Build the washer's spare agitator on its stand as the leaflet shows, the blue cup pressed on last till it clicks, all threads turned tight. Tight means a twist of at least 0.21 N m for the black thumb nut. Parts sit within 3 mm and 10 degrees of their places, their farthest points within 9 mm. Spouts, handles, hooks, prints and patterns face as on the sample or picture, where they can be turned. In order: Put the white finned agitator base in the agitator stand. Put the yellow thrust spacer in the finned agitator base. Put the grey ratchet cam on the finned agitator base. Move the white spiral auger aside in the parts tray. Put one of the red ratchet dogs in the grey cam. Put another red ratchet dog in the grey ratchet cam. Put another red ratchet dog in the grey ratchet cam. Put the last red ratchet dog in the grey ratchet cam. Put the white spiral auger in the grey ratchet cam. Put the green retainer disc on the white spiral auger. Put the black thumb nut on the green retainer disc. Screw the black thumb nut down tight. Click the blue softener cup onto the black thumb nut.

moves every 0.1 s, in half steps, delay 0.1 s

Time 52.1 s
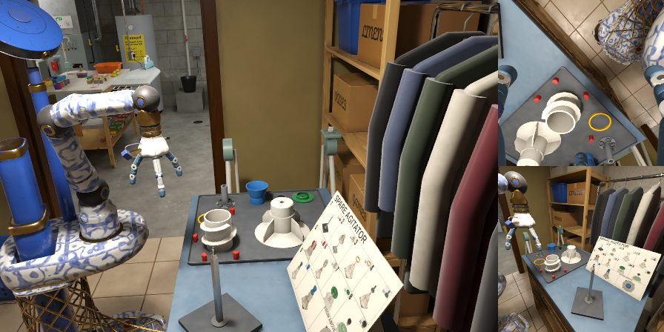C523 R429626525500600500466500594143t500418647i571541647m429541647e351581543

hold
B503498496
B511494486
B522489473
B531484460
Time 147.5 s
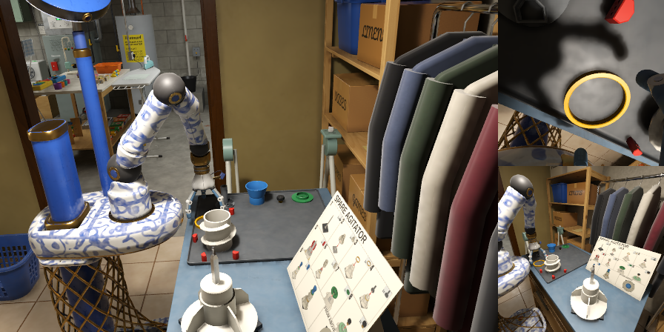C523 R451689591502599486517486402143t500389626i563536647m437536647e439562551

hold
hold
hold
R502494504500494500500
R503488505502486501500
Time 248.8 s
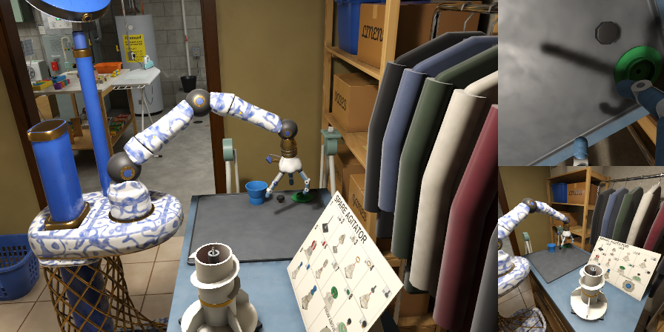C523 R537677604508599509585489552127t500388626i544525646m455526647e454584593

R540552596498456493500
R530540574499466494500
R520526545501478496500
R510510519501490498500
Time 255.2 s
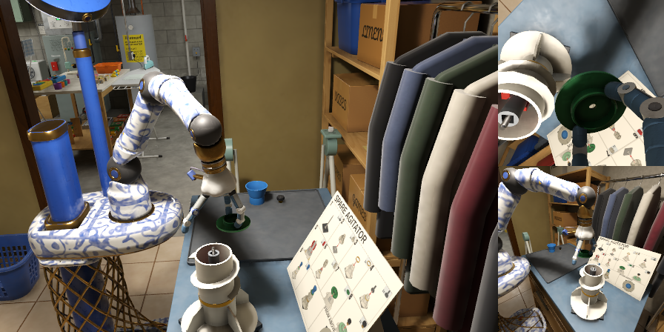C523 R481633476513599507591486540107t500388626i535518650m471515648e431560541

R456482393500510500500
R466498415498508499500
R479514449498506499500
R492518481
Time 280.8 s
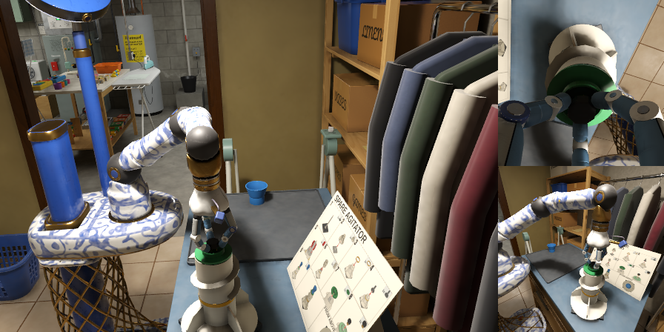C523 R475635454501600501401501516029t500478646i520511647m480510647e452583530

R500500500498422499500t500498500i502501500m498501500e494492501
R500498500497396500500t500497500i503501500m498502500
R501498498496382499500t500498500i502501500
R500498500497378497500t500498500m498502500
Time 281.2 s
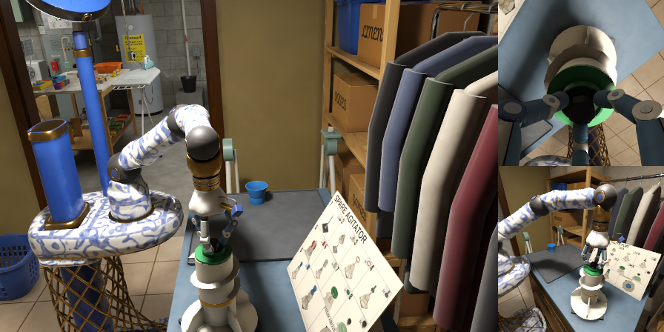C523 R475635454501600501409502458034t500476646i522512647m478512647e451581530

R497500500498378499500e485486496
R498500499498376499500t500499500
R501500498498376499500t500499500
R500498500498376499500
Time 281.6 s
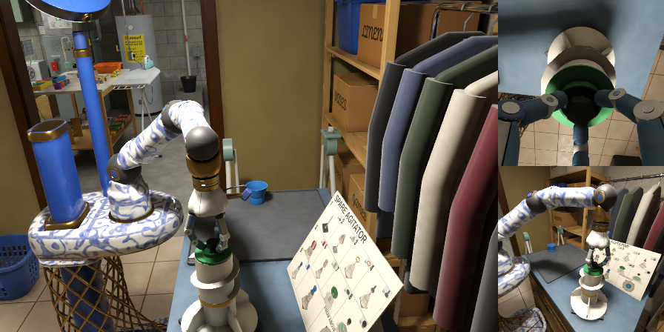C523 R475635453502600501476502403037t500474646i523512647m477513647e447578530

R499498502497378500500i500501500e487488497
R500498500496378499500
R500500500498376499500
R498500499498376499500
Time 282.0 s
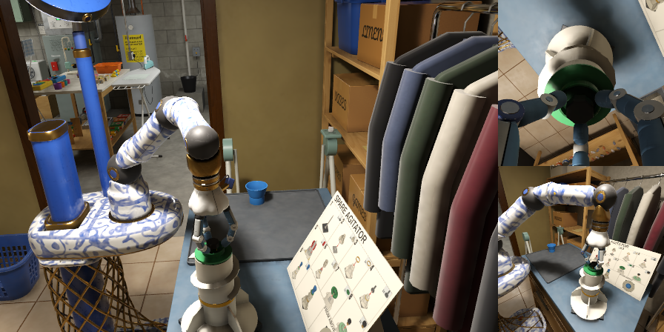C523 R475635454502600501560500420038t500474646i523513647m477513647e444575529

R498500499498378499500
R500498500497378500500e485490496
R500498500496376499500
R502500501498376499500
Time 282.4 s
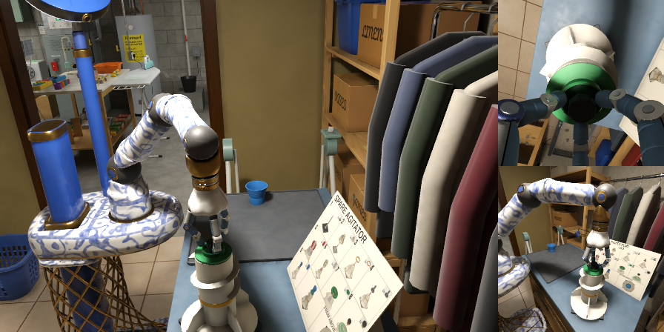C523 R475635453502600501600498496038t500474646i523513647m477513647e440572527

R500498500498378499500
R498500499497378500500
R500500500497378500500e487494494
R500498500498386499500
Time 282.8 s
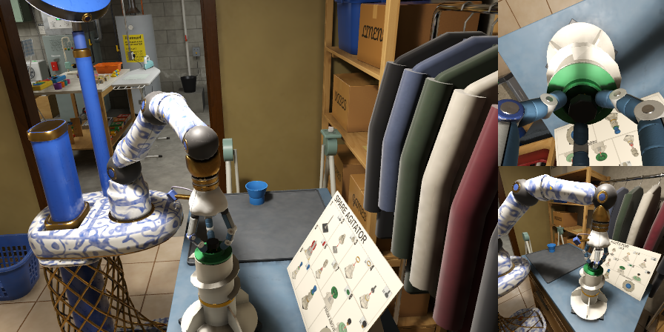C523 R475635454502600501566498575038t500474646i523513647m477513647e436570525

R500500500498402499500
R498500499498440499500
hold
hold
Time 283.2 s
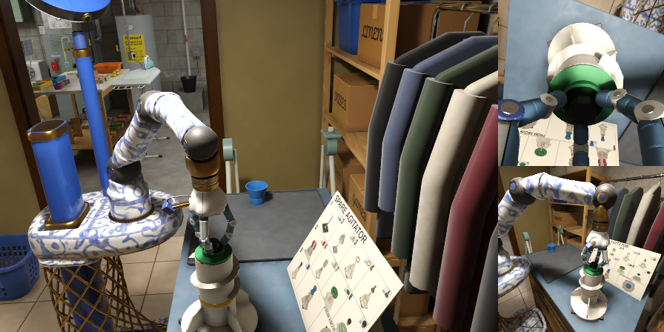C523 R475635453502600501515498599038t500474646i523513647m477513647e433569523

hold
R500498500500502500500t500502500i497498499m504498499
R502498501500506500500t500504500i495497499m506497499
R500500500500508500500i495497500
R500500500500508500500t500504500i499499500m504498500
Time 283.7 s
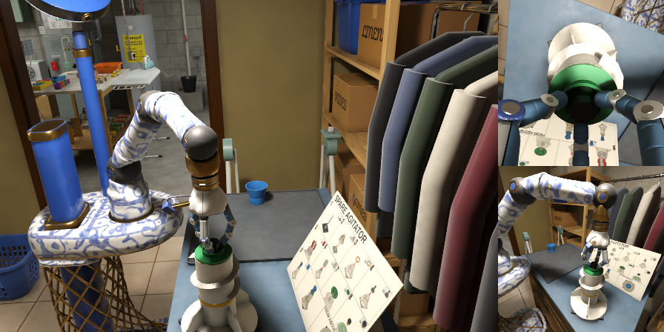C523 R475635453502600501516498599033t500475646i521512646m479512647e433569524

R500500500500506500500t500504500i501501500m499500500
R500500500500510500500t500504501
R500500500500534500500t500502501
R500500500502562501500t500503498i493496497m508495497
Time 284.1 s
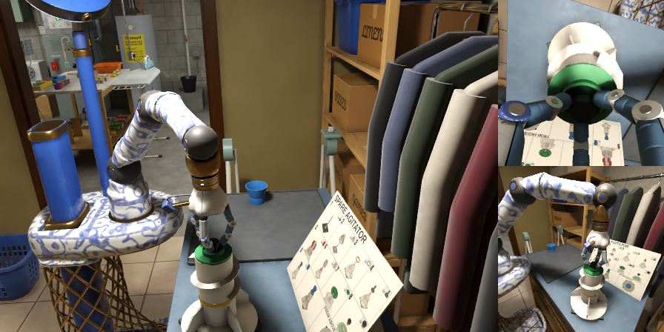C523 R475635454502600501522498597030t500480647i521512647m480512647e433569524

R499500502503588500500t500508495i486492494m514492494
R502500501503604500500t500512493i482490491m518490491e520508511
R500500500502612501500i483492492m516491492
R502500501503614503500
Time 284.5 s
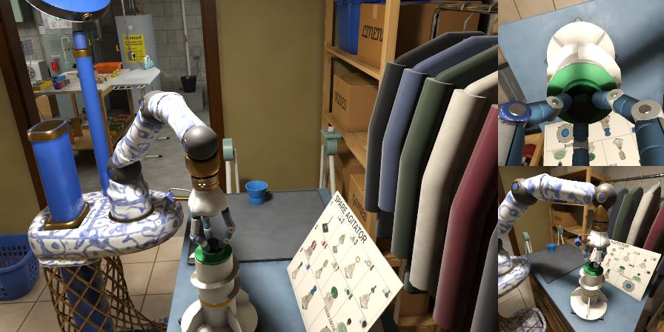C523 R475635453502600501572497569026t500481646i520510646m482510646e436570525

R502498501503616500500m514492493
R502500501503616500500
R502500501502616501500m514492493
R503500500503614503500e522516508
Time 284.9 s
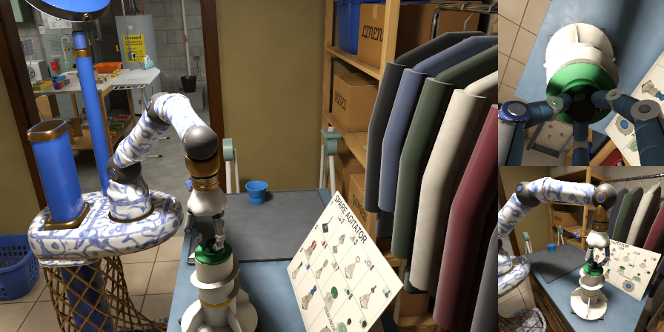C523 R475635454502600501600498493026t500480646i520510646m483509646e439571527

R503500500503614500500
R503500500503614500500
R503500500503616500500
R503500500503616500500e519516505
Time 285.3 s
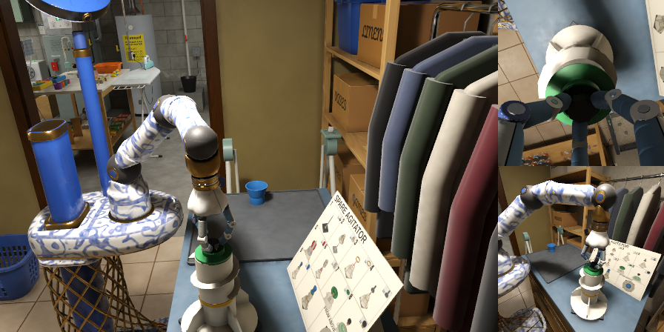C523 R475635454502600501563500422026t500479646i520509646m482508646e443574528

R503500500502614501500
R503500500502614501500
R504500498503616500500
R503500500503616500500
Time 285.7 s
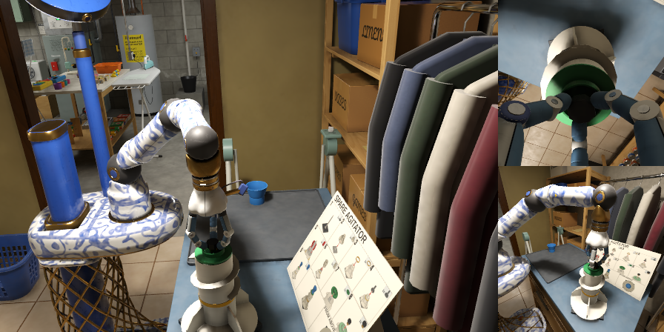C523 R475635454501600501485501401026t500479646i519510646m482508646e447577530

R501500498503614500500i486492493e519518502
R501500498502614501500
R501500498502616501500
R501500498503612500500
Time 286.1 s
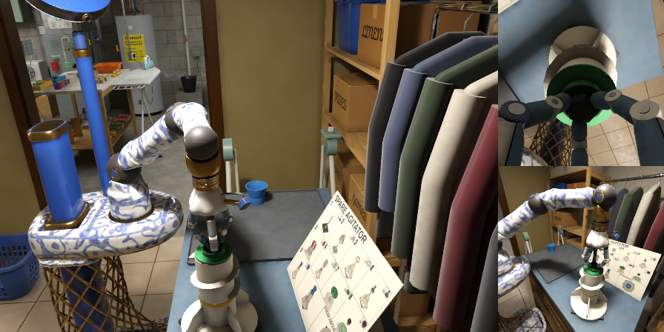C523 R475635454502600501417502444026t500480646i519510646m482508646e450580530

R501500498503598500500
R501500498502580501500e511516499
R501500498500548500500
Rt500512495i485491493m515492492
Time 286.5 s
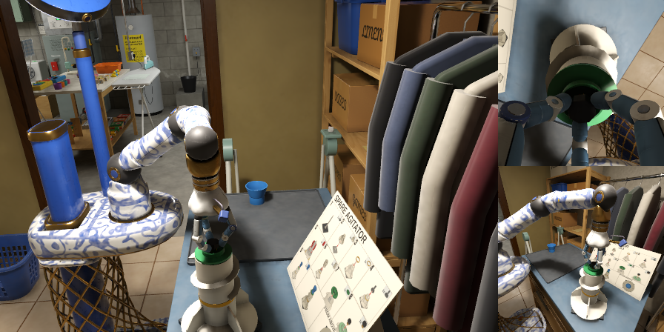C523 R475635454502600501401502512026t500480646i519510646m482509646e452583531

hold
hold
R500500497500496500500t500506498i492495497m508495497
R501500498500494500500t500500499i499500500m501500500
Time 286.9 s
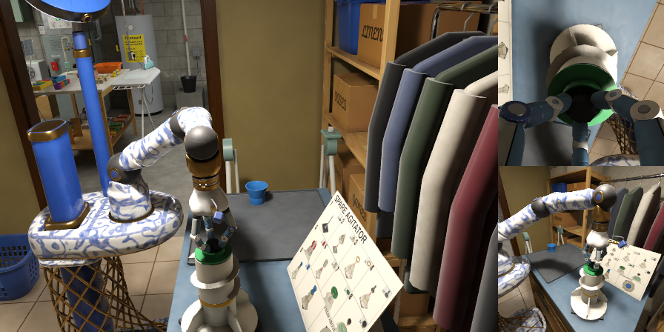C523 R475635454502600501402502520026t500480646i520510646m482509646e453583531

R501500498500492500500t500499500i501500500m499501500
R500500500500486500500t500498500i501500500m499501500
R500502500500456500500t500498500i502500500m499501500
R500500500498420499500t500497500i502501500m498501500
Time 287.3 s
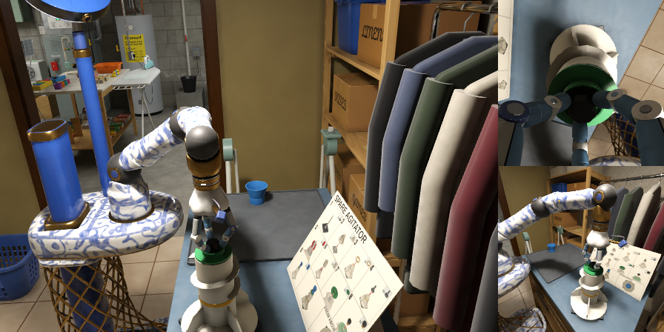C523 R475635454502600501401502511030t500478646i521511646m480510646e452583531

R498498499497396497500i502501499
R498500499497384497500i501500499m499501499e488486498
R500500500498378499500i500500499
R500500500497376500500t500499500i500500501m499501500
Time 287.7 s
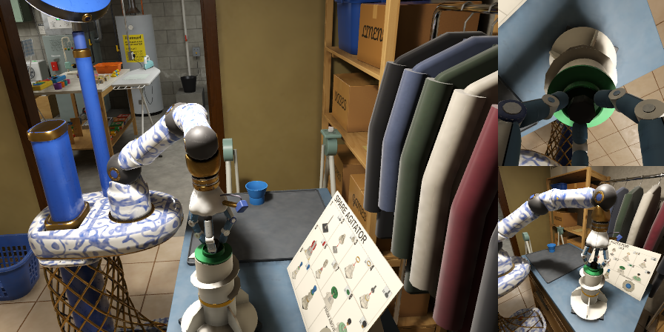C523 R475635454502600501420503439034t500476646i523512646m478511646e450580530

R498498499496376499500
R498498499497376497500t500499500e485486496
R500498500498376499500t500499500i500501500m500501500
R500500500497378500500
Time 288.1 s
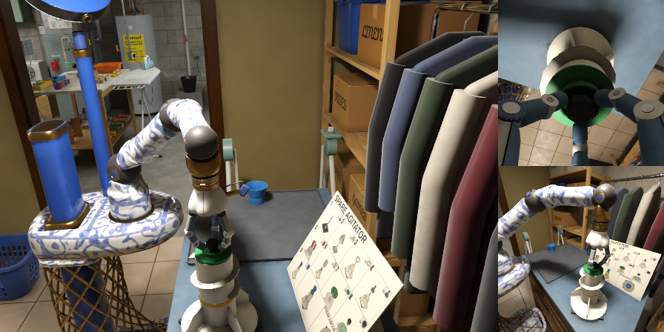C523 R475635454502600501498501400036t500475646i523512647m477512646e446577530

R500498500497378500500t500499500
R500500500498376499500
R500500500498376499500
R500500500498378499500e485490496
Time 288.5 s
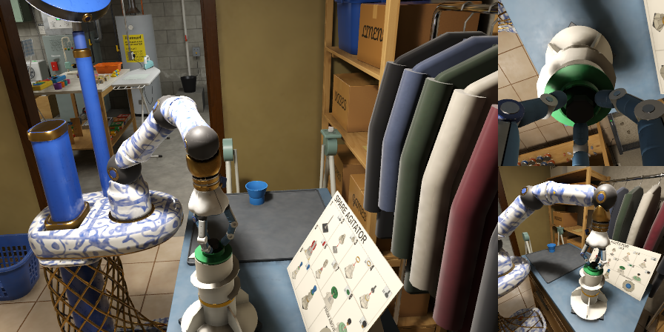C523 R475635454502600501576499435037t500474646i523513646m478513646e442574528

R500498500497378500500
R500500500496376499500
R498498499497376497500
R499498502498378499500
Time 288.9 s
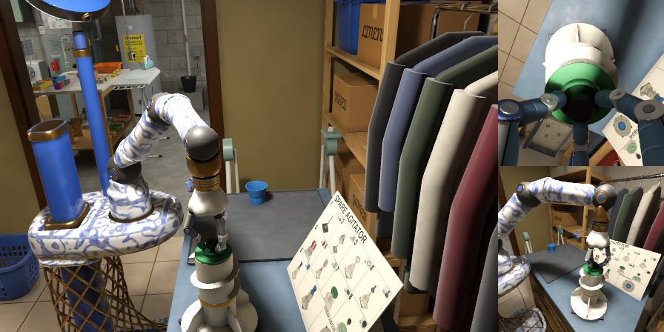C523 R475635454502600501598498519037t500474646i523513646m478513646e439571527

R500500500497378500500e488496493
R500500500497378500500
R500498500497386500500
R498498499498404499500
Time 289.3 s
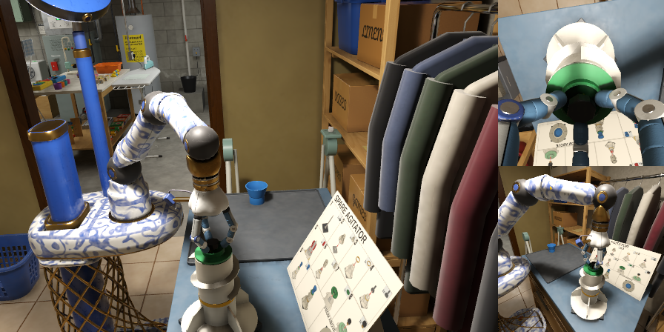C523 R475635454502600501549498587037t500474646i523513646m478513646e435570525

R500500500498442499500
R500500500498478499500
R500500500500496500500
hold
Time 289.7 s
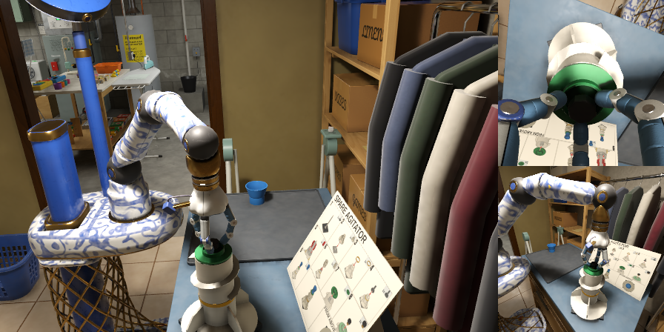C523 R475635454502600501515499599037t500474646i523513646m478513646e433569524

hold
R500498500500504500500t500502500i498499500m502499500
R500498500500506500500t500504500i496498500m504498500
R500500500500506500500i496498500
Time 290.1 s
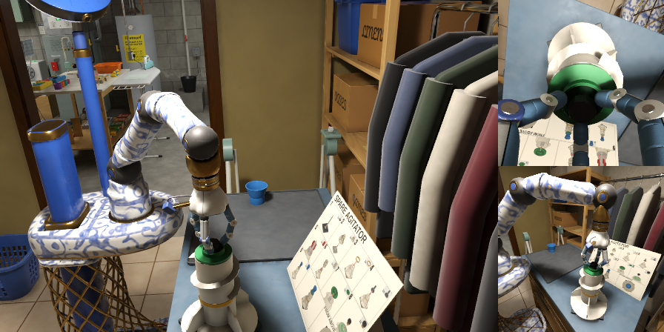C523 R475635454502600501516499599035t500475646i522512646m478512646e433569524

R500500500500506500500t500504500i496498500m504498500
R500500500500508500500t500504500i500501500m501500500
R500500500500512500500t500504500i500501500m499501500
R500500500500534500500t500499500i498499499m501499500
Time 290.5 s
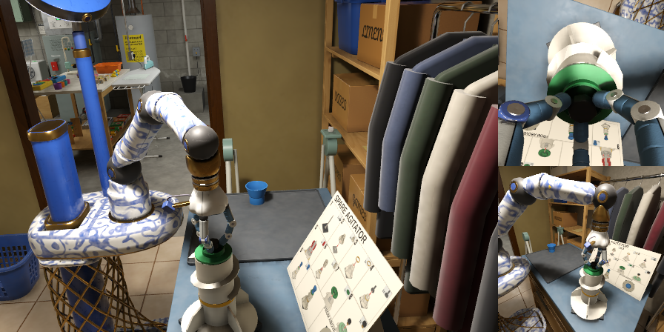C523 R475635454502600501521499598029t500479646i521511647m481511647e433569524

R500500500502560501500t500504498i491495496m508495497
R500500503503588500500t500509496i484491493m514492494
R502500501503606500500t500513494i482491491m517490491e520508511
R500500500502614501500m515491492
